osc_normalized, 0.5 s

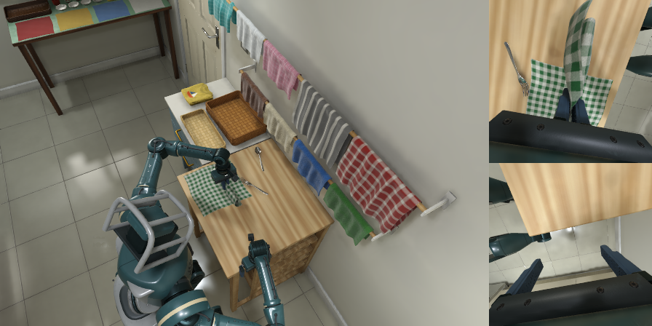R 379 -135 92, -2 0 -100, 100 0 -2, 110. L 442 262 134, 1 -14 -99, -100 0 -1, 6. Base. Camera 72 -510 1510, 30 50 -81, 88 -48 3

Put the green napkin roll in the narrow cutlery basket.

[0.000, 0.000, 0.000, 0.000, 0.000, 0.000, -1.00, 0.000, 0.000, 0.000, 0.000, 0.000, 0.000, 0.88, 0.000, 0.063, 0.000]
